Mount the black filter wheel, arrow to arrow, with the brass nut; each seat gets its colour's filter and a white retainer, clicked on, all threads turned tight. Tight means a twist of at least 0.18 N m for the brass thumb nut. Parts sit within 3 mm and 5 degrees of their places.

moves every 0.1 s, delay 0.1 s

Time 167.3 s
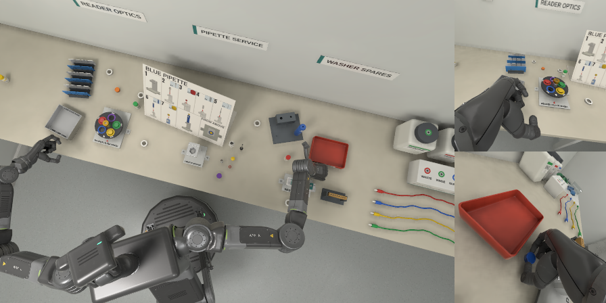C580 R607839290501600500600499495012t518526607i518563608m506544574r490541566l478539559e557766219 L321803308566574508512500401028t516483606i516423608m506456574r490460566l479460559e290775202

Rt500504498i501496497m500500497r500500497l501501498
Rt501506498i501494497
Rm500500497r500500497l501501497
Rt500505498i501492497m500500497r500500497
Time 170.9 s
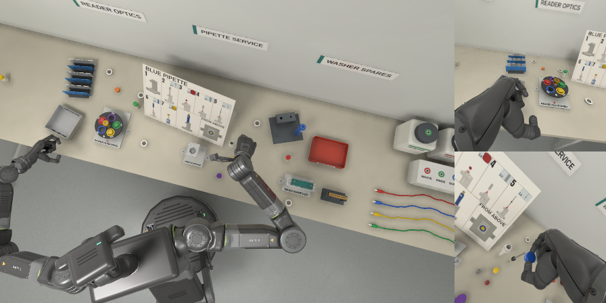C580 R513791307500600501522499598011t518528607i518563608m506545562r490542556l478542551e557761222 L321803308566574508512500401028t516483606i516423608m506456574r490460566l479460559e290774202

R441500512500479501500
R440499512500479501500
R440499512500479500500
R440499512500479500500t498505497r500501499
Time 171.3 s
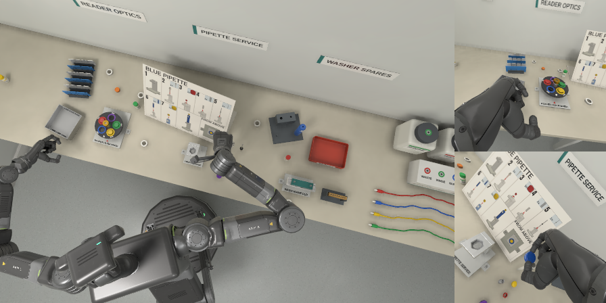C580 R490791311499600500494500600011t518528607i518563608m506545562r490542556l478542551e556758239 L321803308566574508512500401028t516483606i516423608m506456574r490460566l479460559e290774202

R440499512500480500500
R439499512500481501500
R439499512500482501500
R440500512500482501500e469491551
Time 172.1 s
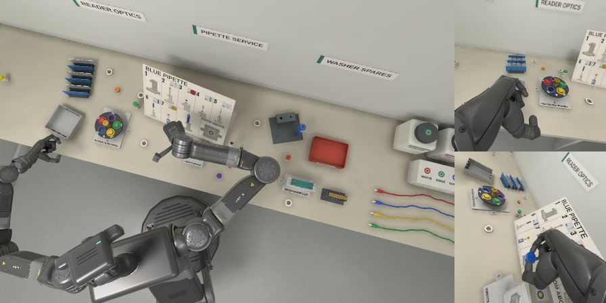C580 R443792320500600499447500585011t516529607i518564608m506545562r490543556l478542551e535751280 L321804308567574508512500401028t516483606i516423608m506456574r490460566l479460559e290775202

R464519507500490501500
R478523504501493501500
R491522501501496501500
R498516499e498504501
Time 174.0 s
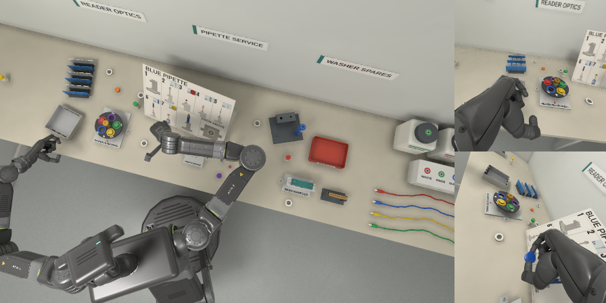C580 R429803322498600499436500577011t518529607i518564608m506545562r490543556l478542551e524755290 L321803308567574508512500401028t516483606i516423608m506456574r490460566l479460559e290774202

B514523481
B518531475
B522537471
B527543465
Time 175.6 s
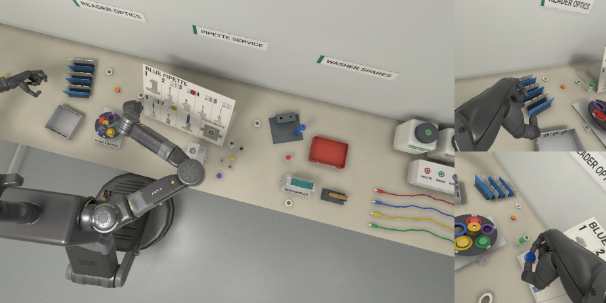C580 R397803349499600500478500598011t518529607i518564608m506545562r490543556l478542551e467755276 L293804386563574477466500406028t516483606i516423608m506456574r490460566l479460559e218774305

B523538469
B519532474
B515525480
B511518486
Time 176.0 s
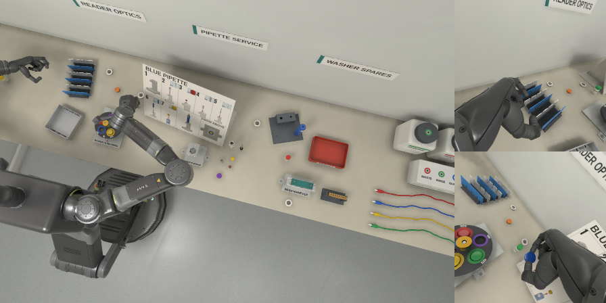C580 R393803354498600500485500599011t518529607i518564608m506545562r490543556l478542551e459755276 L293804398561574472459500409028t516483606i516423608m506456574r490460566l479460559e213774321

B505509493
hold
hold
hold
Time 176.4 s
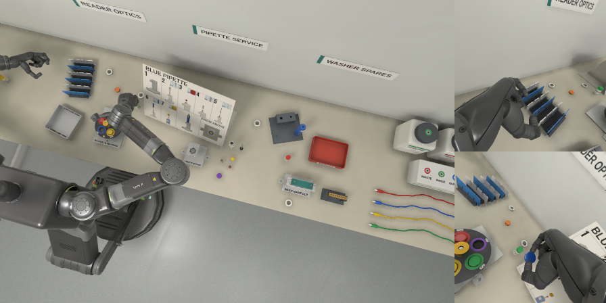C580 R393803355498600500487500599011t518529607i518564608m506545562r490543556l478542551e455755277 L293803401561574471458500409028t516483606i516423608m506456574r490460566l479460559e210774328

hold
hold
hold
hold
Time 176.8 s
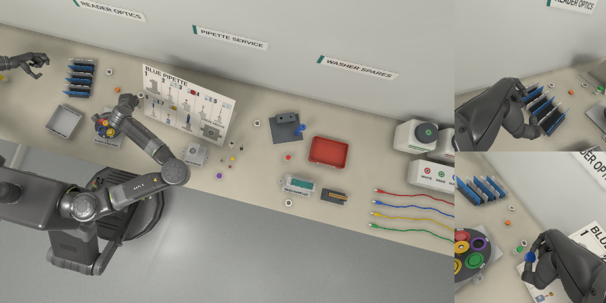C580 R392803355498600500487500599011t518529607i518564608m506545562r490543556l478542551e455755277 L293804401561574471458500409028t516483606i516423608m506456574r490460566l479460559e211774328

hold
R493499495
R485499492500499500500
R481499491500493500500
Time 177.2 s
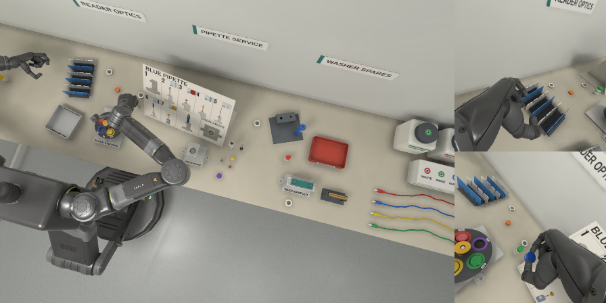C580 R391803354498600500487500599011t518529607i518564608m506545562r490543556l478542551e455755277 L293804401561574471458500409028t516483606i516423608m506456574r490460566l479460559e211774328

R484499492500486500500
R486499493500481500500
R488499493500479500500
R489499494500478500500
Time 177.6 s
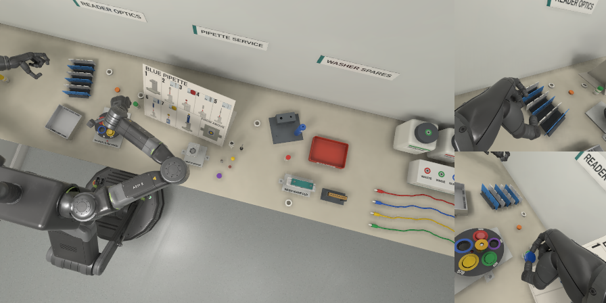C580 R384803352499600500469500595011t518529607i518564608m506545562r490543556l478542551e455755279 L293804401561574471458500409028t516483606i516423608m506456574r490460566l479460559e211774328

R490499494500478501500
R491499495501479501500t499504498 L500499499
R491499495501479500500
R491499495500479500500e498498505
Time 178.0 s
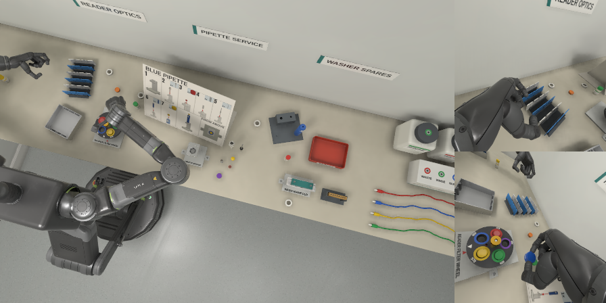C580 R380804350498600500443499582011t517529607i518564608m506545562r490543556l478542551e455756279 L293804401561574471458500409028t516483606i516423608m506456574r490460566l479460559e211774328

R491499495500478500500
R491499495500478500500
R491499494500478500500
R492499495500479500500
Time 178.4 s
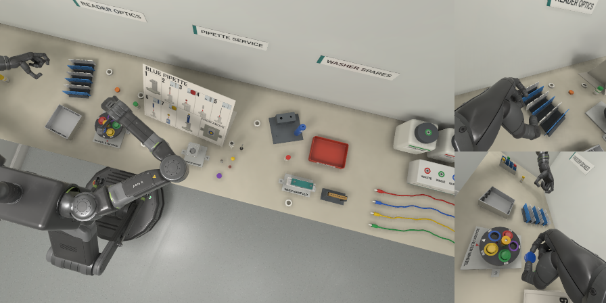C580 R377804348499600499421500562011t517529607i518564608m506545562r490543556l478542551e454756281 L293804401561574471458500409028t516483606i516423608m506456574r490460566l479460559e211775328

R493499495500479501500
R493500495500479500500
R492499495500478500500
R492500495501478500500
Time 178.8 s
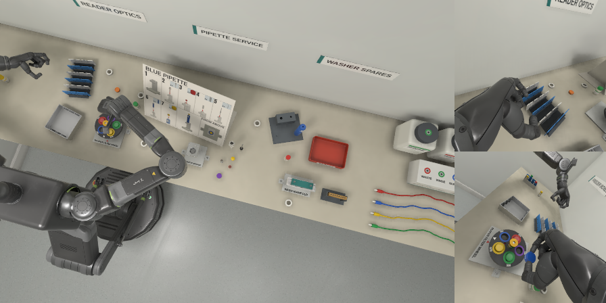C580 R374804347499600499407500537011t517529607i518564608m506545562r490543556l478542551e452758284 L293804401561574471458500409028t516483606i516423608m506456574r490460566l479460559e211775328

R493499496500479500500
R493500496500479500500e491501515
R493500496500479500500
R493500495500479500500
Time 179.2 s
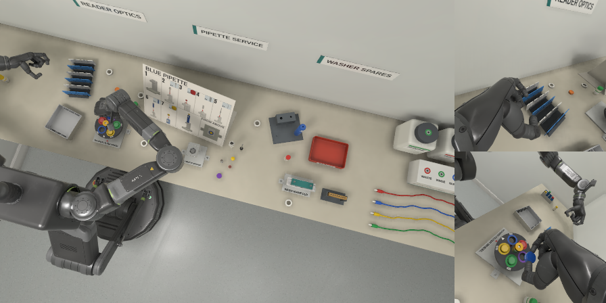C580 R371804345499600499400499509011t517529607i518564608m506545562r490543556l478542551e449760290 L293804401561574471458500409028t516483606i516423608m506456574r490460566l479460559e211774328

R493500495500479500500
R493500496500478500500
R493500496500478500500
R492501496500479500500
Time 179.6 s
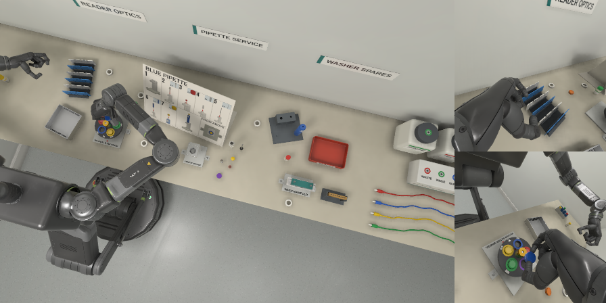C580 R368804344500600499402499480011t517529607i518564608m506545562r490543556l478542551e444761296 L293804401561574471458500409028t516483606i516423608m506456574r490460566l479460559e211774328

R493500495500479500500e487500516
R493501495500479500500e486499517
R493500495500479500500
R493501496500479500500
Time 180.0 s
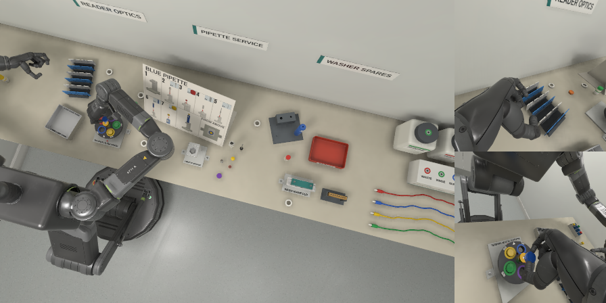C580 R365805343500600499412499453011t517529607i518564608m506545562r490543556l478542551e439761303 L293804401561574471458500409028t516483606i516423608m506456574r490460566l479460559e211774328

R493500496500478500500
R494501496500478500500
R493501495500479500500
R493502495500479500500
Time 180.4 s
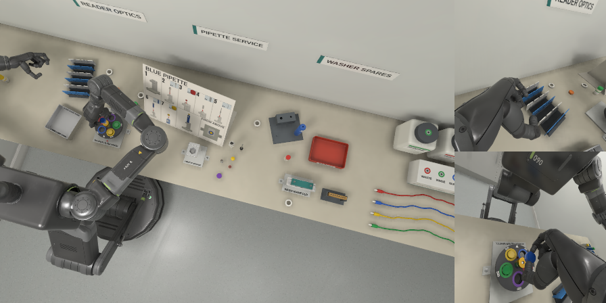C580 R362805341500600498429499430011t517529607i518564608m506545562r490543556l478542551e433762309 L293804401561574471458500409028t516483606i516423608m506456574r490460566l479460559e210774328

R493502496500479500500e482499514
R494502496500479500500e483498513
R494502496500479500500e483498512
R493503495500479500500e482500512
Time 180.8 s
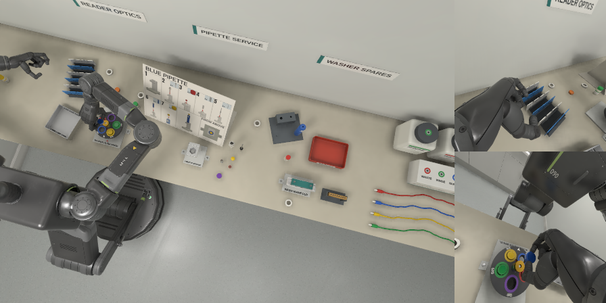C580 R359806340500600498452499413011t517529607i518564608m506545562r490543556l478542551e426762314 L293804401561574471458500409028t516483606i516423608m506456574r490460566l479460559e211774328

R493503496500478500500e481500512
R493503496500479500500e483491511
R494504496500479500500e483482511
R494503496500479501500e483479510
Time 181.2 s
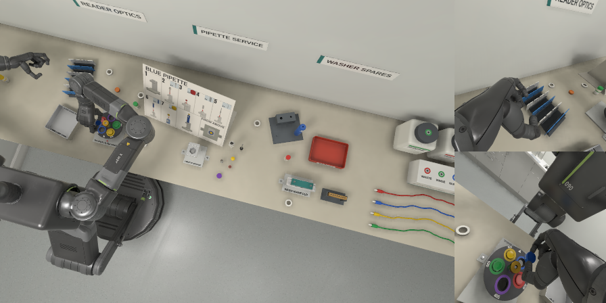C580 R356808339501600498479499402011t517529607i518564608m506545562r490543556l478542551e419762318 L293804401561574471458500409028t516483606i516423608m506456574r490460566l479460559e211774328

R494505495500478501500e483482509
R494505496500479500500e481485509
R494507496500479500500e482491508
R495507497500479500500e481494508
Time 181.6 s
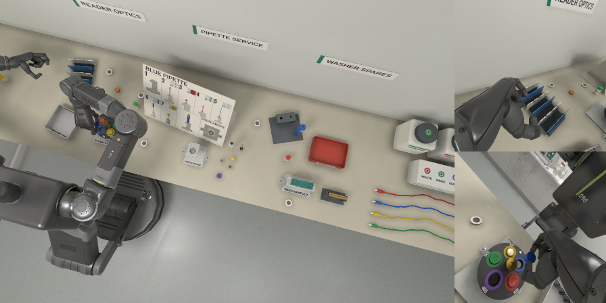C580 R354811337501600498511498401011t517529607i518564608m506545562r490543556l478542551e411754323 L293804401561574471458500409028t516483606i516423608m506456574r490460566l479460559e211774328

R496508497500480500500e482491507
R498505497501487500500e488489504
Re494494502
hold
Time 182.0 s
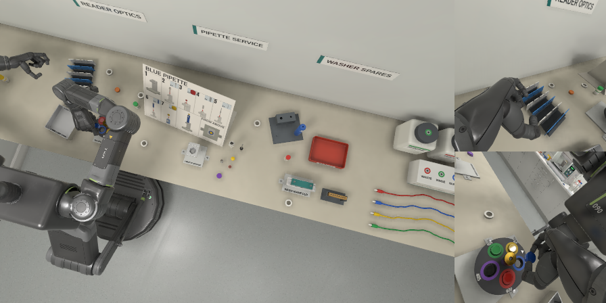C580 R352813337501600499529499404011t517529607i518564608m506545562r490543556l478542551e406750324 L293804401561574471458500409028t516483606i516423608m506456574r490460566l479460559e211774328

R501499499500500500500
hold
R500501499500495500500
R499505498500488500500
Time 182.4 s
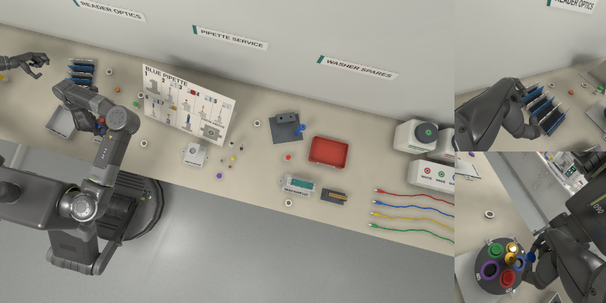C580 R352813337501600499531499405011t517529607i518564608m506545562r490543556l478542551e406751325 L293804401561574471458500409028t516483606i516423608m506456574r490460566l479460559e211774328

R499509498500482500500
R499511498500481500500
R500511499500483500500
R501510499500486500500
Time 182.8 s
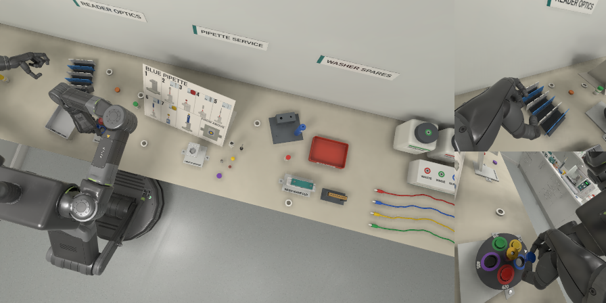C580 R352818337501600499553498415011t517529607i518564608m506545562r490543556l478542551e402753326 L293804401561574471458500409028t516483606i516423608m506456574r490460566l479460559e211774328

R501510499500491500500
R500511498e494503502
R500509498
hold
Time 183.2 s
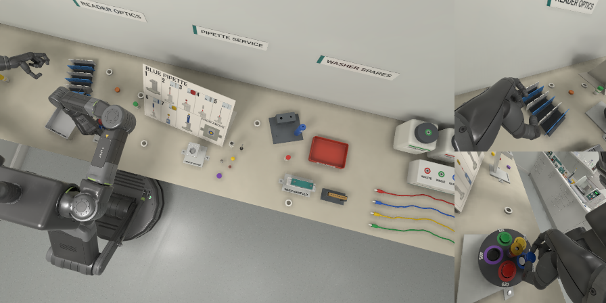C580 R352822336501600498559498419011t517529607i518564608m506545562r490543556l478542551e400754326 L293804401561574471458500409028t516483606i516423608m506456574r490460566l479460559e211774328

R501500499
hold
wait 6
R501503500
R501507501500499500500
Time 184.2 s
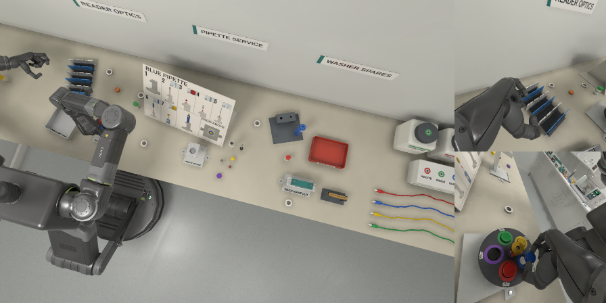C580 R352822336501600499559498419011t517529607i518564608m506545562r490543556l478542551e400755326 L293804401561574471458500409028t516483606i516423608m506456574r490460566l479460559e211774328

R501510500
R501509500
R501507499
R500505499
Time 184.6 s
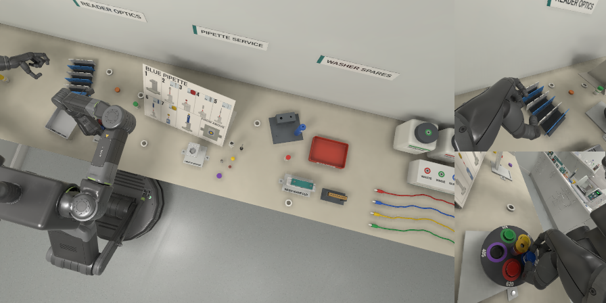C580 R352826337501600498560498420011t517529607i518564608m506545562r490543556l478542551e400757327 L293804401561574471458500409028t516483606i516423608m506456574r490460566l479460559e211774328

hold
hold
R501499499
hold
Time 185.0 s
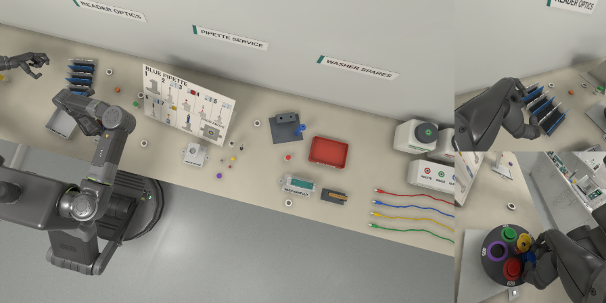C580 R352827337501600498560498420011t517529607i518564608m506545562r490543556l478542551e400758327 L293804401561574471458500409028t516483606i516423608m506456574r490460566l479460559e211774328

hold
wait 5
R501499498
hold
hold
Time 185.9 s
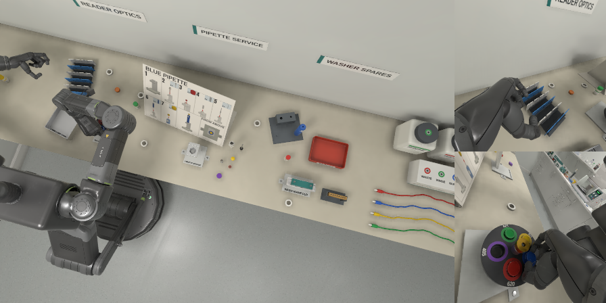C580 R352827337501600498560498420011t517529607i518564608m506545562r490543556l478542551e400758327 L293804401561574471458500409028t516483606i516423608m506456574r490460566l479460559e211774328

hold
R500499498
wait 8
R501499499500501500500t500503498i501493497
R501499499500503500500t500501499i500497499
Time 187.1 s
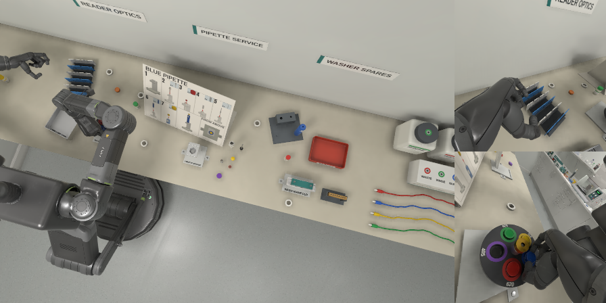C580 R352827337501600498560498420011t517529607i518564608m506545562r490543556l478542551e400758327 L293804401561574471458500409028t516483606i516423608m506456574r490460566l479460559e211774328

Rt500499500i500501500
R501499499501503501500
R500498499t500498500i500502500
R501495499500501500500t500497500i500502500
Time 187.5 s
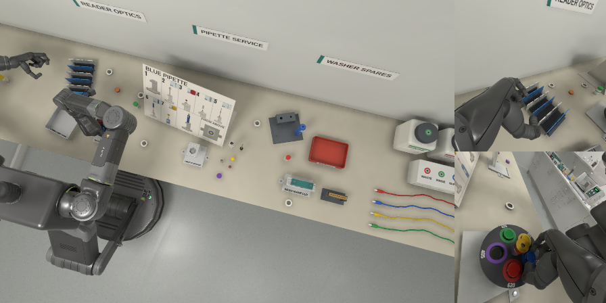C580 R352827337501600499557499418013t517527607i517565609m506545562r490543556l478542551e400758326 L293804401561574471458500409028t516483606i516423608m506456574r490460566l479460559e211774328

R500489499t499494500i499506499m500500501r500500501l500500501
R501483499t499491501i499509499m500499505r500500503l501498503
R501475499500502500500t499494499m500499506r500499504l500499503e502484499
R502468499501505500500m500500506r500498507l501498505e504478498
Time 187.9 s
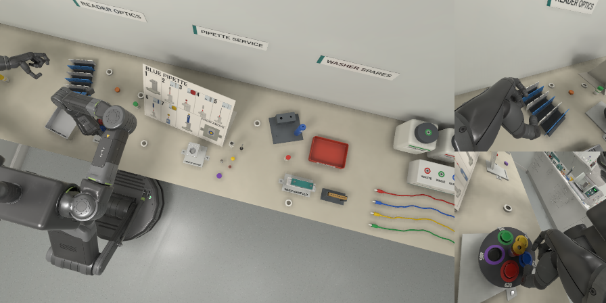C580 R352823337501600499556498417023t516520607i517572608m506544565r490542558l478541553e401756326 L293804401561574471458500409028t516483606i516423608m506456574r490460566l479460559e211774328

R505463497501511499500t500500499i500501500m500500506r500499504e506468496
R511463494501516498500m500500505r500501504l500500503e514468492
R519468491501520497500m500499504r500500502l500500502e521474489
R525475489501522498500r500500502e528482486
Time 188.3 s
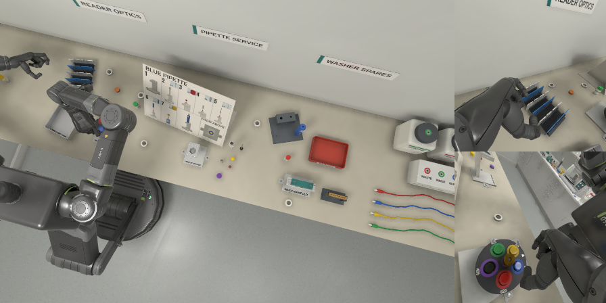C580 R355809336503600500543499410026t516519606i516575608m506544572r490542563l478540557e404745325 L293804401561574471458500409028t516483606i516423608m506456574r490460566l479460559e211774328

R528482488501522498500
R529487488500521498500m500500501r500499501l501500501
R529491488500521497500r500499501
R529494488500521497500
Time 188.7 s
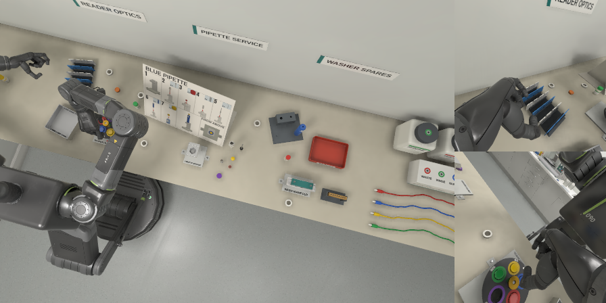C580 R365803332506600500515499401025t516519606i516575608m506543574r490541565l479539559e417740318 L293804401561574471458500409028t516483606i516423608m506456574r490460566l479460559e211775328

R528495488500521497500r500500501e528494479
R527496488499521497500
R526497489499521497500
R527499489499521497500
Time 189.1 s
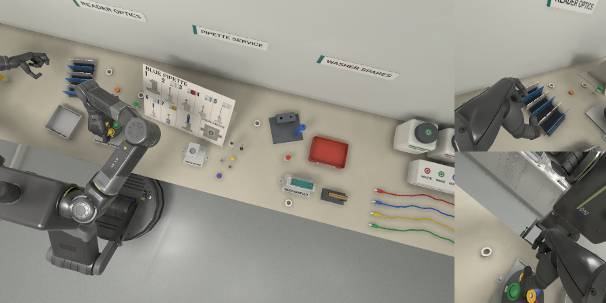C580 R376801327509600497486498401025t516519606i516575608m506543574r490540566l479540559e428738310 L293804401561574471458500409028t516483606i516423608m506456574r490460566l479460559e211774328

R526499490500521498500
R526499490499521498500
R525500489499521498500e522500474
R524500489499521497500e521502474
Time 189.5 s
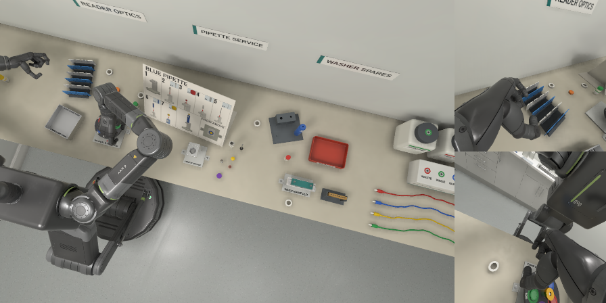C580 R386801324511599493459498409025t516519606i516575608m506543574r490540566l479540559e439739300 L293804401561574471458500409028t516483606i516423608m506456574r490460566l479460559e211774328

R524499490499520497500e520505473
R524500490498521498500
R524498491498521498500
R524499491498521498500
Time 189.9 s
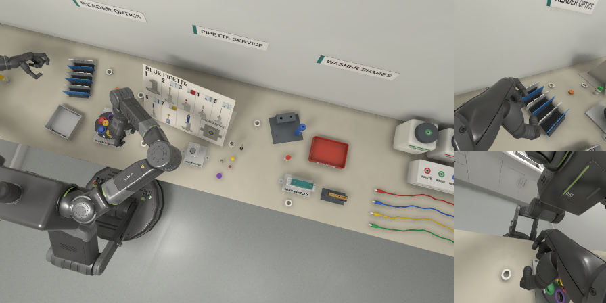C580 R395801320512599488435498424025t516519606i516575608m506543574r490540566l479540559e447741290 L293804401561574471458500409028t516483606i516423608m506456574r490460566l479460559e211774328

R524499491498521498500
R523500491498521498500
R523500491498521498500e511503470
R523499491498521499500e510501470
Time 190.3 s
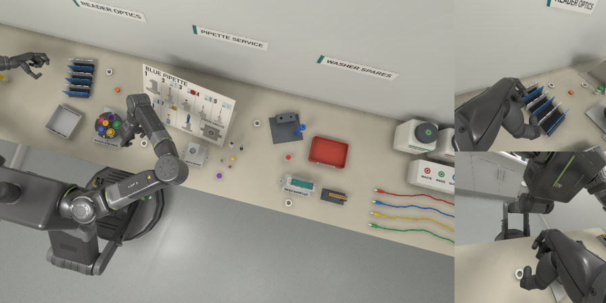C580 R404801317510598482416499446025t516519606i516575608m506543574r490540566l479540559e454743278 L293804401561574471458500409028t516483606i516423608m506456574r490460566l479460559e211774328

R523499491497521499500e510505470
R522499491497521499500e509508469
R522500491497520499500e507507471
R523499491498520499500
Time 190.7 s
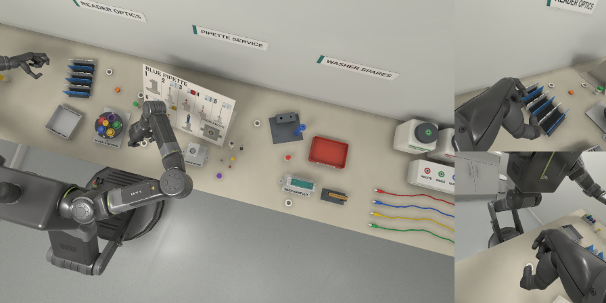C580 R413801314505597476404498471025t516519606i516575608m506543574r490540566l479540559e458745266 L293804401561574471458500409028t516483606i516423608m506456574r490460566l479460559e211774328

R523499491498521499500
R523499490497521499500
R522499491497521500500
R522499491497521500500
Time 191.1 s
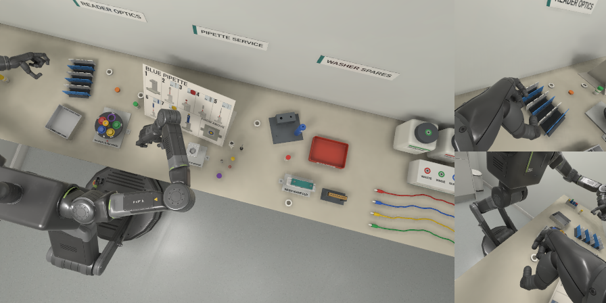C580 R423801310498596471400498503025t516519606i516575608m506543574r490540566l479540559e460749252 L293804401561574471458500409028t516483606i516423608m506456574r490460566l479460559e211775328

R522499491498521500500
R523499491498521500500
R523499491497521501500
R522500491497521501500
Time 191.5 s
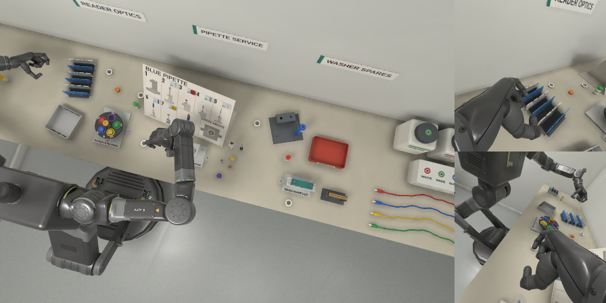C580 R430801307490595470404498528025t516519606i516575608m506543574r490540566l479540559e461752243 L293804401561574471458500409028t516483606i516423608m506456574r490460566l479460559e211775328

R522500491497521501500
R521499491498519501500
R514499494499512501500
R506499497500505500500
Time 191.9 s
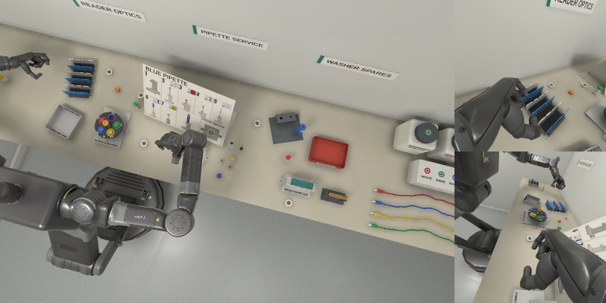C580 R438801304480594471415498552025t516519606i516575608m506543574r490540566l479540559e460756234 L293804401561574471458500409028t516483606i516423608m506456574r490460566l479460559e211775328

hold
hold
hold
R499499500
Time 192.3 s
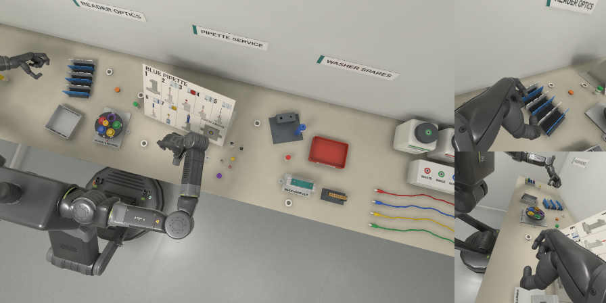C580 R439801304480594471416498554025t516519606i516575608m506543574r490540566l479540559e459756232 L293804401561574471458500409028t516483606i516423608m506456574r490460566l479460559e211775328

R498499500
R498500501
hold
hold
hold
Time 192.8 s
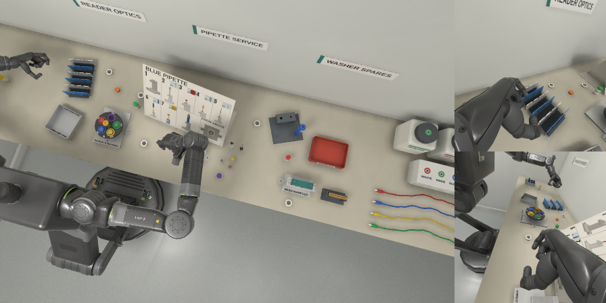C580 R439801304480594471416498554025t516519606i516575608m506543574r490540566l479540559e459756232 L293804401561574471458500409028t516483606i516423608m506456574r490460566l479460559e211775328

R508499496499508501500
R517499493498516501500
R523499490498521502500
R523499489498521502500
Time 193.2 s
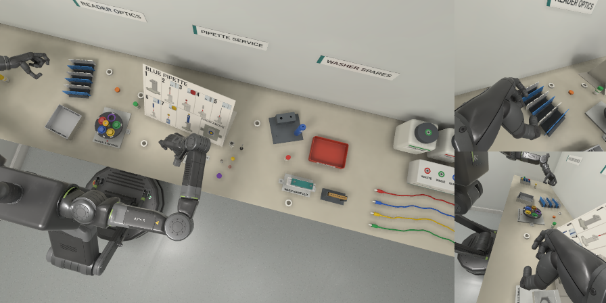C580 R442801303476593472421498562025t516519606i516575608m506543574r490540566l479540559e459757229 L293804401561574471458500409028t516483606i516423608m506456574r490460566l479460559e211775328

R523499490498521502500
R523499490498521502500e492512481
R523499490498521502500
R523500490499521502500
